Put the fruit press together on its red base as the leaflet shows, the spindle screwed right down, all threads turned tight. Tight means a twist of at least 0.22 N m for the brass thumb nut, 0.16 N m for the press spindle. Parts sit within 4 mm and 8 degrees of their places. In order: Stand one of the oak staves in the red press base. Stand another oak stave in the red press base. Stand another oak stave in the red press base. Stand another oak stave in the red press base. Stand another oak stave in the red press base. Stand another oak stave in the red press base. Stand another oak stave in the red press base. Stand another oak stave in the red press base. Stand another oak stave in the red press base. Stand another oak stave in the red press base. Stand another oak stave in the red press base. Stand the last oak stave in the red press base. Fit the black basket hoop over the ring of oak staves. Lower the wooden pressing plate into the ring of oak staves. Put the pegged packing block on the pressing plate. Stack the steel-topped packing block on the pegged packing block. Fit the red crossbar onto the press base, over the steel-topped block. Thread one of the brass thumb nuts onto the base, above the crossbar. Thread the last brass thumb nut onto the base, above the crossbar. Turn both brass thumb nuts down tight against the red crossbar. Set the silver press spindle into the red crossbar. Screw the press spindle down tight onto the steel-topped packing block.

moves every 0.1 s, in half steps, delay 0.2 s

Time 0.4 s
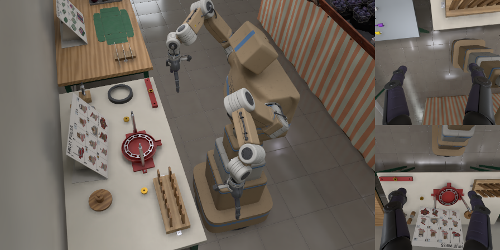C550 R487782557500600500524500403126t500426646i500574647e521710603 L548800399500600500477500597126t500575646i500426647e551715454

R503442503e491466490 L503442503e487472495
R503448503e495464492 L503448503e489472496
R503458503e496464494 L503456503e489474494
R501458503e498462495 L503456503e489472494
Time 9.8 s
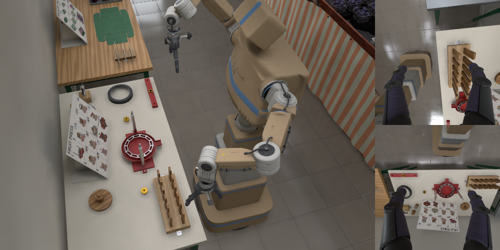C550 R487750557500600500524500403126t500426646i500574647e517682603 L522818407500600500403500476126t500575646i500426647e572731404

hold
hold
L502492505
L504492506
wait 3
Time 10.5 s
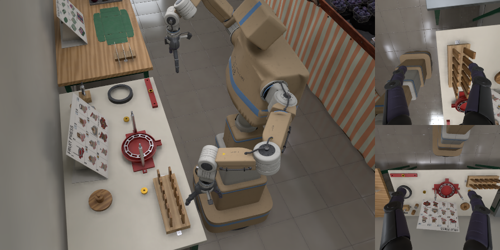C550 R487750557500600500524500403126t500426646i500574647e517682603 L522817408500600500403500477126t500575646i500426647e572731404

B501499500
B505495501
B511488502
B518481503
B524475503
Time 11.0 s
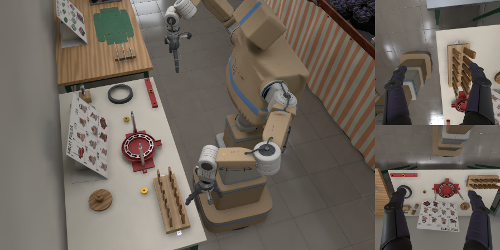C550 R486750557500600500524500403126t500426646i500574647e516682603 L521817408499600500403500476126t500575646i500426647e571731405

B530469504
B535465505
B538461506
B541458506
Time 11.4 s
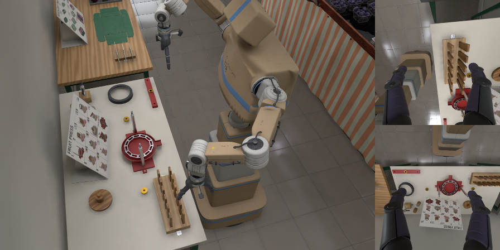C550 R474750564500600500525500403126t500426646i500574647e504682610 L511817415500600500403500476126t500575646i500426647e561731412

B543456506
B543456506
B542456506
B542457506
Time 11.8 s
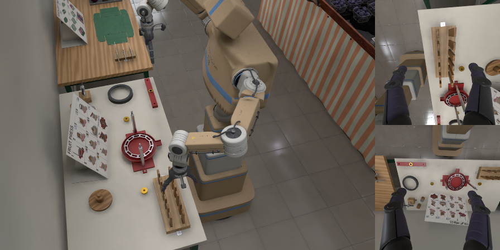C550 R453750574500600500526500404126t500426646i500574647e483682621 L493817426500600500404500474126t500575646i500426647e543731424

B539460506
B536463506
B531468505
B527472504
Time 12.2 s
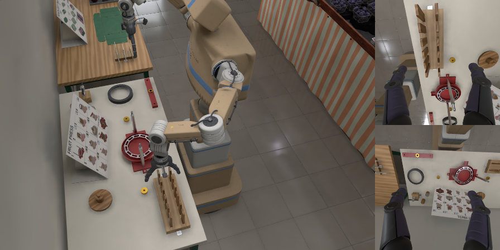C550 R434750584500600500528500404126t500426646i500574647e460681632 L476817437500600500404500472126t500575646i500426647e524731436

B521478503
B515485502
B508492501
hold
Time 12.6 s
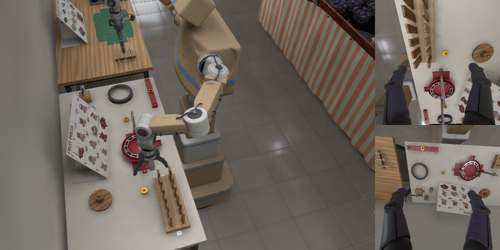C550 R417750592500600500529500404126t500426646i500574647e445681640 L461817446500600500404500471126t500575646i500426647e512731444

hold
hold
hold
hold
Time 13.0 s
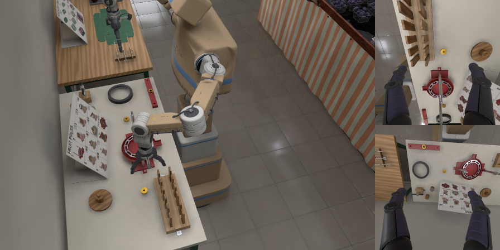C550 R415750593500600500529500404126t500426646i500574647e443681641 L459817447500600500404500471126t500575646i500426647e510731446

hold
hold
hold
R501512515 L507508509t500495500i500506500
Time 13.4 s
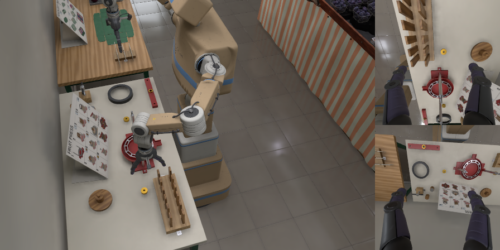C550 R414750593500600500529500404126t500426646i500574647e443682641 L458817447500600500404500471126t500575646i500426647e509731446

R494528528e491504524 L510524519t500488500i500512500e496502500
R487548544e493504540 L516542530t500488500i500512500e497508501
R485560556e488510549 L520552538t500490500i500511500
R484572565e475526555 L527564542t500493500i500511500
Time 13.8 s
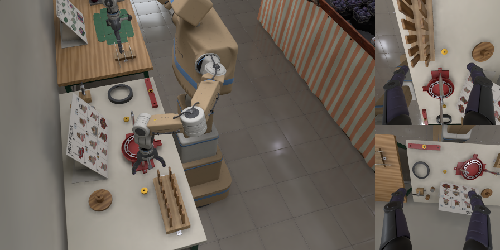C550 R414753595500600500529500404126t500426646i500574647e441682644 L460820448500600500404500471119t500569646i500433647e509731446

R482580570e469538559 L528570545t500495500i500511500
R481582572e470544557 L525564542500502500500t500495500i500511500
R480582574e473546554 L523556536t500494500i500511500
R481580572e475544548 L516538525t500493500i500511500
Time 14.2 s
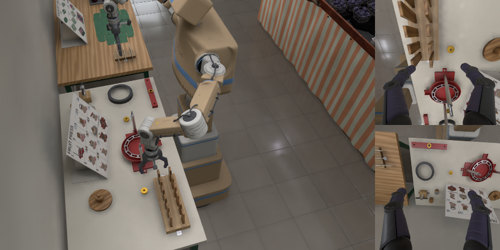C550 R410766606500600500529500404126t500426646i500574647e437687656 L464832455500600500404500471096t500558646i500445647e509736446

R481582572e474556552 L514526518t500492500i500511500e499522502
R481582572e474564552 L508512512t500492500i500512500
R481580572e479568550 L504502506t500492500i500512500
R481572566e485564546 Lt500492500i500512500
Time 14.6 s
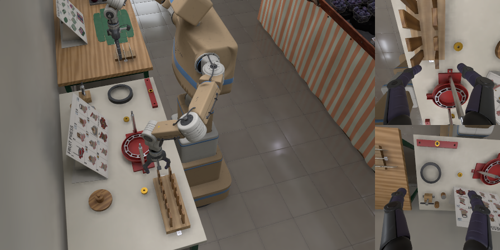C550 R405786622500600500529500404126t500426646i500574647e432697667 L467843461500600500404500472073t500549646i500460647e509742446

R485564556 Lt500492500i500513500
R491546541 Lt500488500i500506500
R494528526 Lt500488500i500506500
R499512513 Lt500487500
